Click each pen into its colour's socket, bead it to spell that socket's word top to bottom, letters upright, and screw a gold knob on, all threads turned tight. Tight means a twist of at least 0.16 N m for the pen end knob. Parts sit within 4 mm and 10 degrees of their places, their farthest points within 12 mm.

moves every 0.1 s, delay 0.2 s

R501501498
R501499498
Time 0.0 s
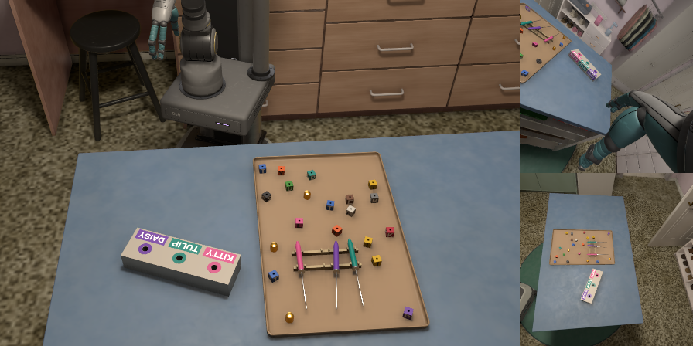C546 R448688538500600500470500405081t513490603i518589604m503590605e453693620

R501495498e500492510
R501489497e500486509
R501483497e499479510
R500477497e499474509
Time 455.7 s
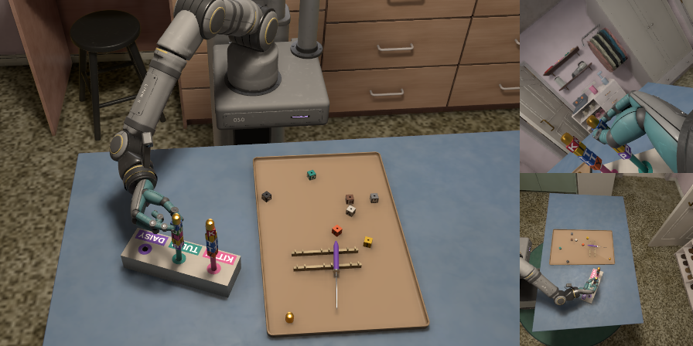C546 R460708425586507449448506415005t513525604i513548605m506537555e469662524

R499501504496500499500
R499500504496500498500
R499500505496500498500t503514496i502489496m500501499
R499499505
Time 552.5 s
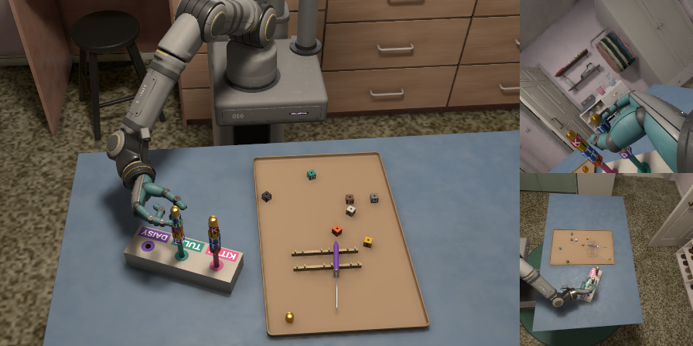C546 R461707429588504454453500411019t513517604i513561605m506536558e469664525

Ri500499500m500500501
Ri500499500
Rm500500501
hold
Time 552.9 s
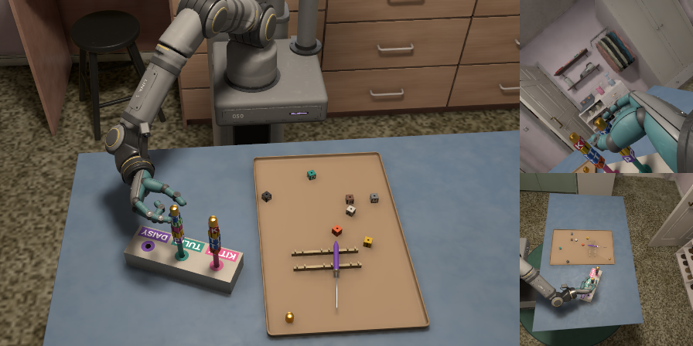C546 R461705429588506453453500412020t512517604i513562605m505537561e470663526

hold
hold
hold
hold
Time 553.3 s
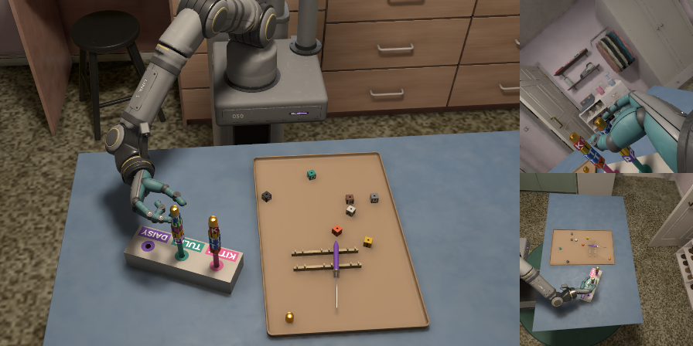C546 R461705429588505453453500412020t512517604i513562605m505536562e470663526

hold
hold
hold
hold
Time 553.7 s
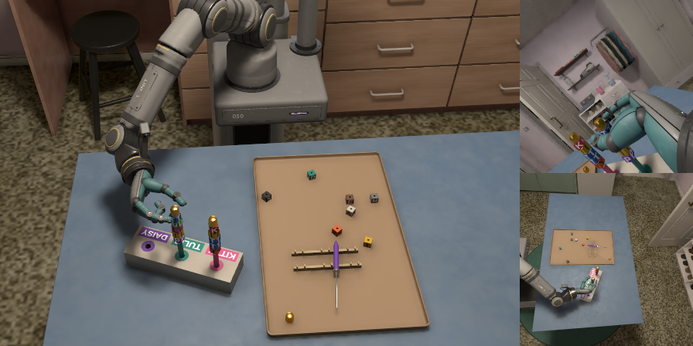C546 R461705429588505454453500412020t512517604i513562605m505536562e470663526

hold
hold
R500495500500500503500
R500489500500500507500
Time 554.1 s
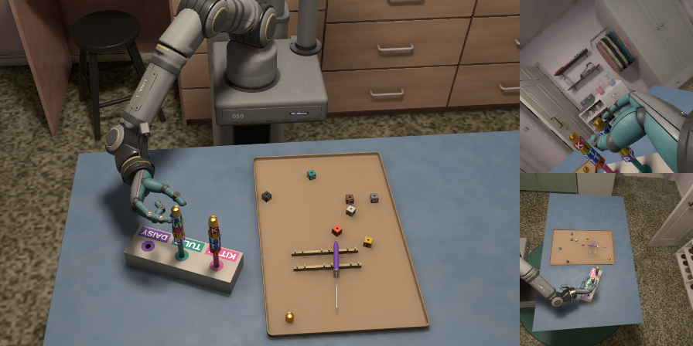C546 R461705429588505453453500412020t512517604i513562605m505536562e470663526

R500481499501499513500
R500476499502499517500
R500475499503499521500
R500477500503499523500
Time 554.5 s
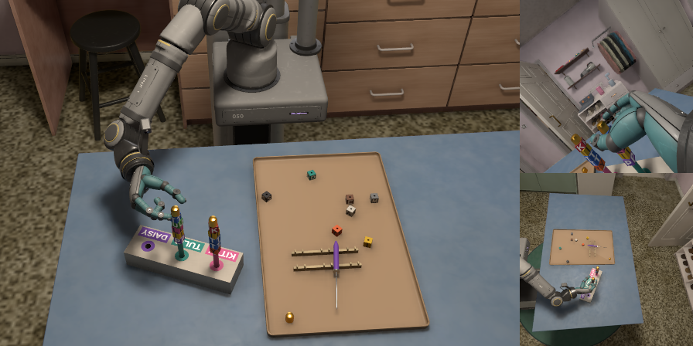C546 R461702429588511454454498411020t512517604i513562605m505536562e471661527

R501482500503499524500
R500488500502499524500
R501492500502499524500
R501494500503499525500
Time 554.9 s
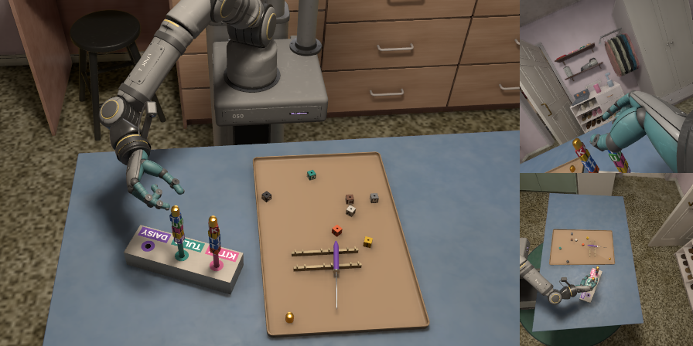C546 R461695429583533455456489411020t512517604i513562605m505536562e475655530

R502495500503499525500
R502495500503498525500
R502496500503498524500
R502496499503499524500
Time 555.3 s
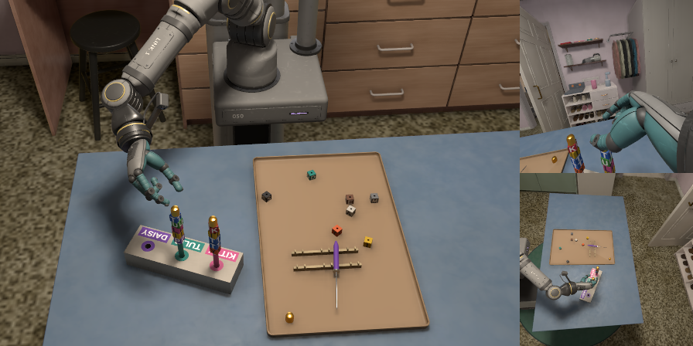C546 R461693429572555457461481410020t512517604i513562605m505536562e479651533

R502496499503499525500
R502496500503499525500
R502496500503499525500
R503497500503499525500
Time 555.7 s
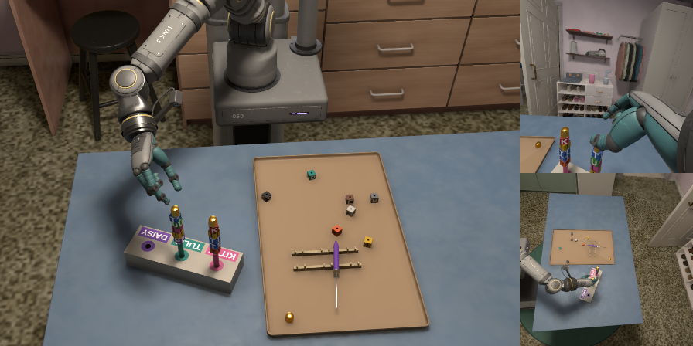C546 R461692429556573460469474409020t512517604i513562605m505536562e483648534

R503497500503499524500
R504497500503498524500
R503497500502498523500
R503498499502499522500
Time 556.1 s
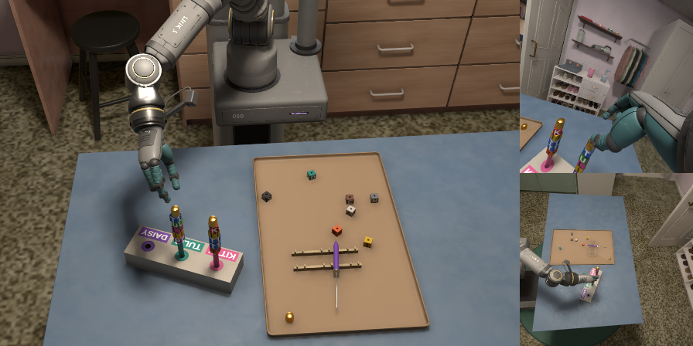C546 R461692429534586463478469407020t512517604i513562605m505536562e487646537

R502498499502499518500
R502499499501499514500
R501500500501500509500
hold
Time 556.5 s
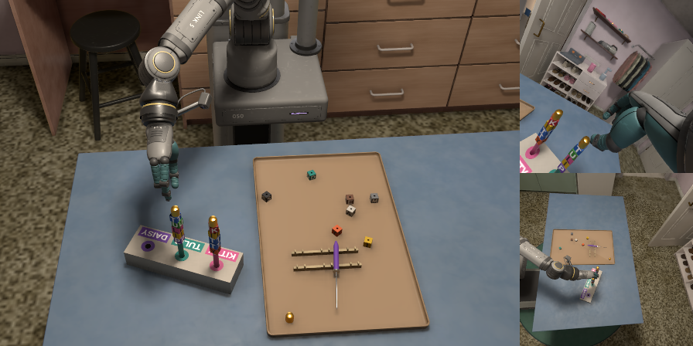C546 R461691429513593466487467406020t512517604i513562605m505536562e491645538

hold
hold
hold
Rt501500500i500500501
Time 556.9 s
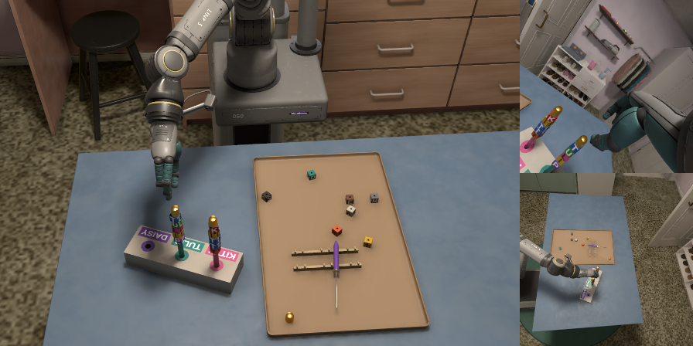C546 R461690429506594466490467406020t512517604i513562605m505536562e493644539

Rt513506501i500507500m500500504
Rt533521495i500530496m499509527
Rt542538481i503546486m498545543
Rt530550468i507544480m499583523
Rt502552462i507526483m500581494
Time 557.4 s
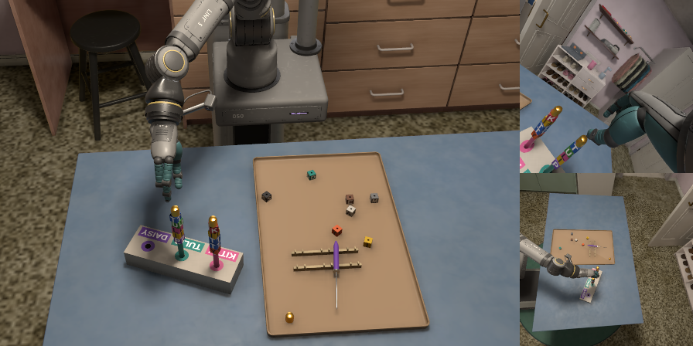C546 R461690429506594466490467406019t536528603i512581604m504539581e493644539

Rt488537472i507511490
Rt491517487i504506495m500511492
Rt496503498i500495505m500494505
Rt498488508i493469520m499460517
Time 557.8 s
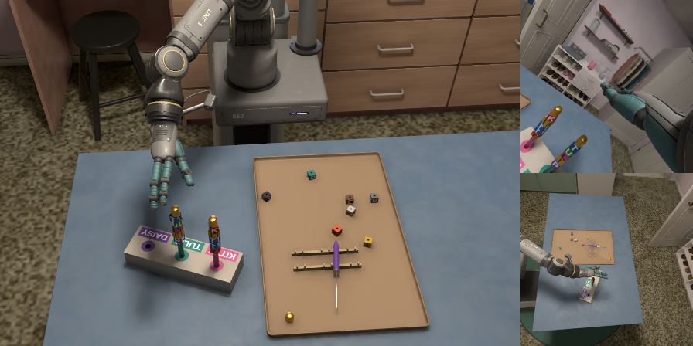C546 R461690429506594466490467406026t553582566i520616586m504623591e493644539

Rt491475512i492440523m500426500
Rt481465507i496436511m502427471
Rt474463497i499459501m502455460
Rt480475495
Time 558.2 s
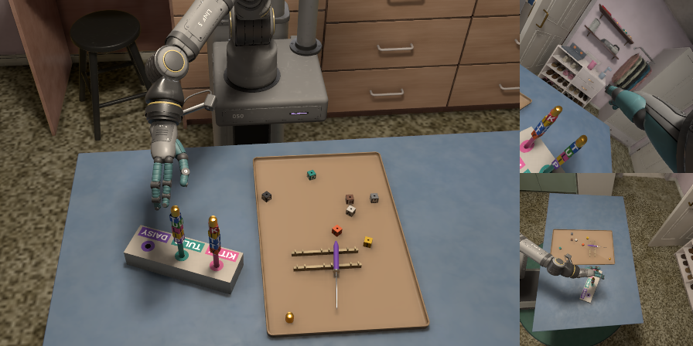C546 R461690429506594466490467406000t545575571i515585605m503581605e493644539

Rt488485497m500497491
Rt495495498m500499495
R499503500t497497498i501495499
R499510500
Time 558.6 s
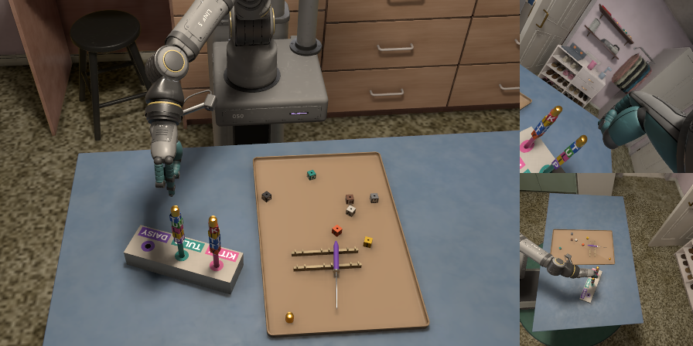C546 R461690429506594466490467406000t520540569i514545606m505537566e493644539

R499518500
R500525500
R500527500
R500523500
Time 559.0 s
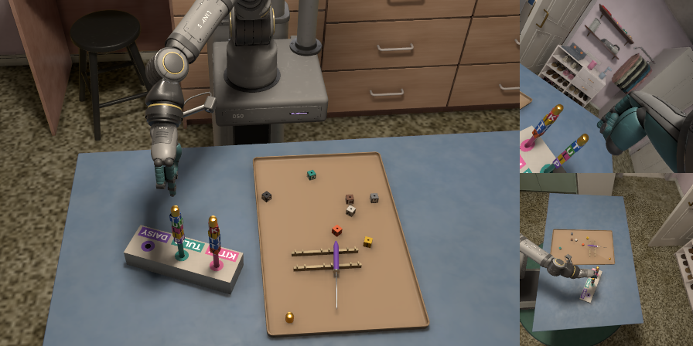C546 R461692429506594466490467406000t518538568i515540605m505536563e493644539

R500518500
R499511500
hold
hold
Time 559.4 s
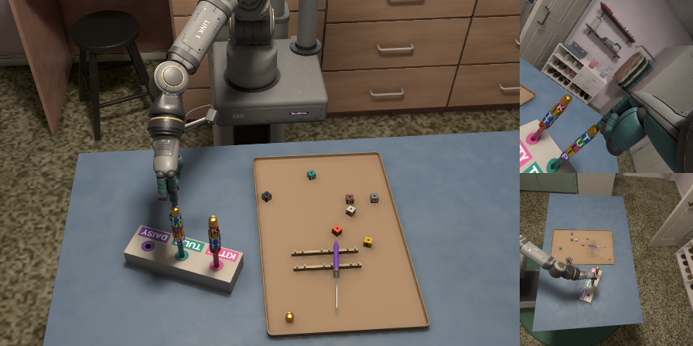C546 R461699429506594466489467406000t518537567i515540605m505536563e492645537

R500505500
hold
Ri499500500
hold
R500506499i500499500
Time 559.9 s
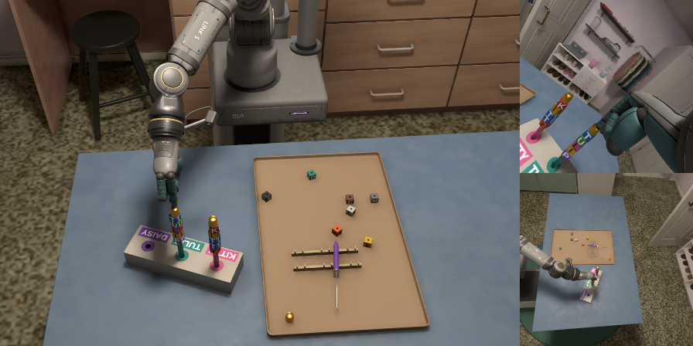C546 R461700429505594466489466406000t518537567i515541605m505536563e492645537

hold
Ri500498499
hold
Ri500497499
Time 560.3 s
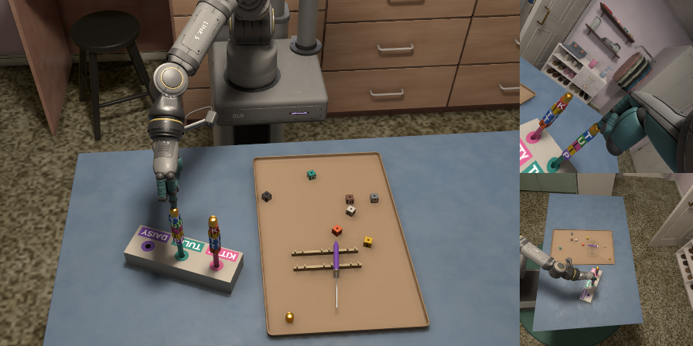C546 R461700429505594466489466406000t518537567i514542605m505536563e492645537

R501507500i499500500
Ri500499500
Ri500497499
hold
R500507499
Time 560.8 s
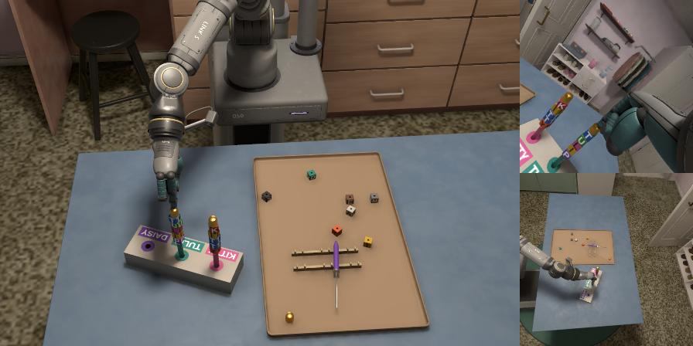C546 R461700429505594466489466406000t518537567i514542605m505536563e492645537

R500509499i500497499
R501510499
hold
hold
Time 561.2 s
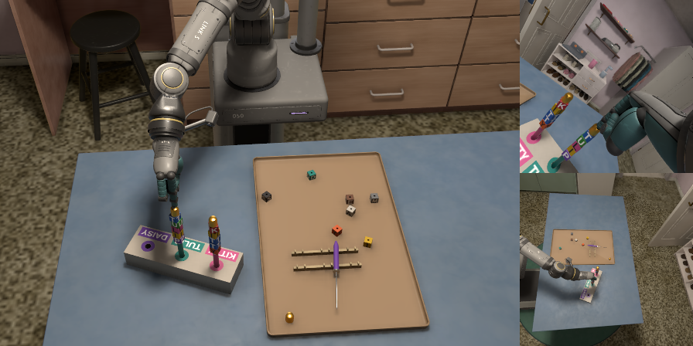C546 R461700429506594465489466407000t518537567i514540605m505536563e491645537

R500510498
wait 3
R500512499
R500513498
hold
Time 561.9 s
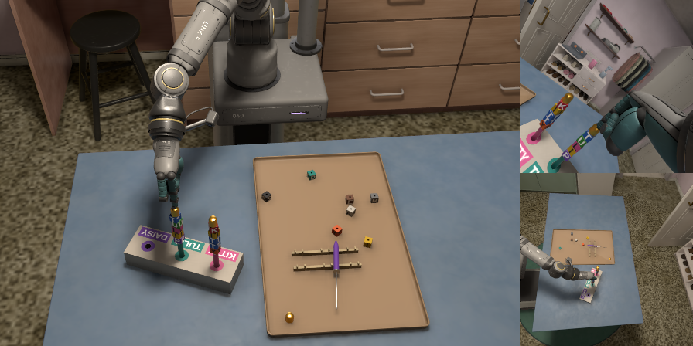C546 R461700429506594465489466407000t518537567i514540605m505536563e491645537

hold
hold
hold
hold
R499506499
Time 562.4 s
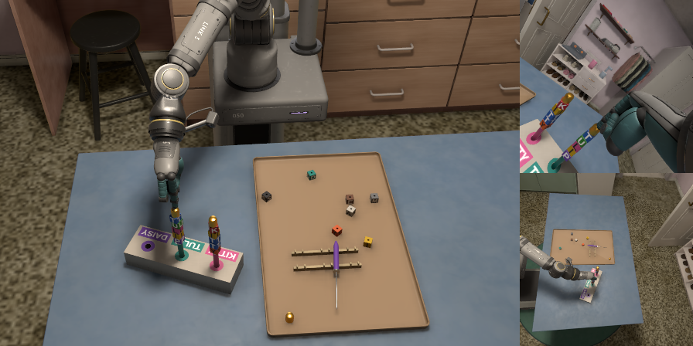C546 R462700429506593465489466407000t518537567i514540605m505536563e491645537

R499499500
R499489500
R499478500
R499471501i500499500
R499472501i500501500
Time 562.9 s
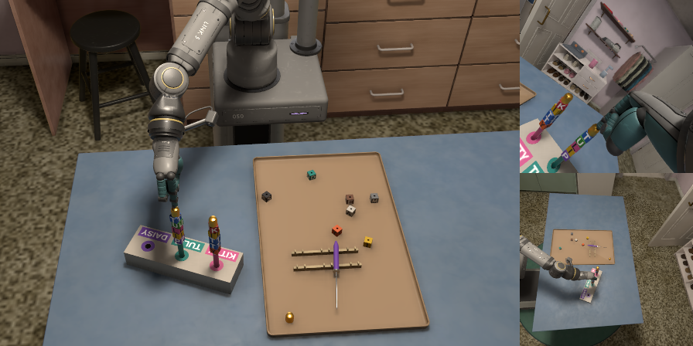C546 R461699429506594466490467406000t518537567i515539604m505536563e492645537

R499482501
hold
hold
hold
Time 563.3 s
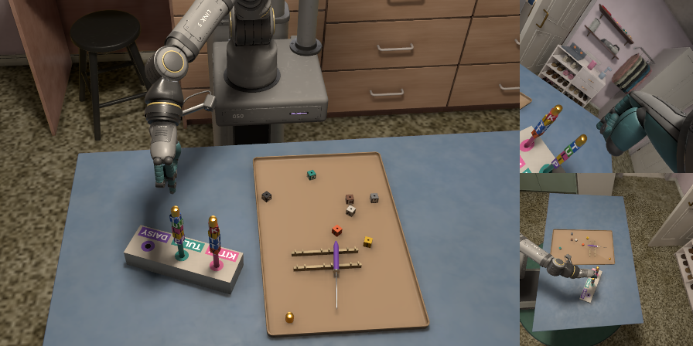C546 R461690429506594466490467406000t517537567i515538604m505536563e493644539

hold
Ri500501500
Rt500500507i499508503
Rt498493525i497525505
Rt497473536i498541502
Rt496457528i499542498
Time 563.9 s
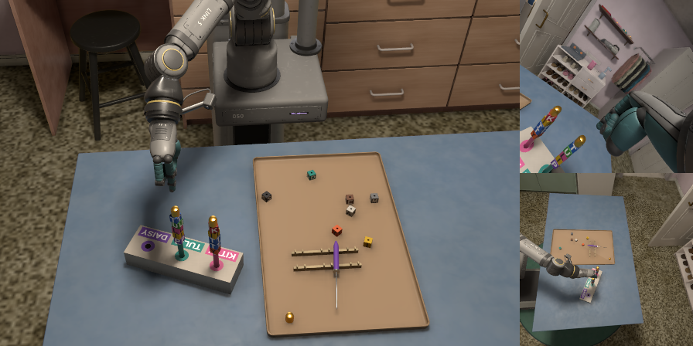C546 R461690429506594466490467406000t517537569i515539604m505536563e493644539

Rt497461512i500530496
Rt498476500
Rt499490498
Rt500496499
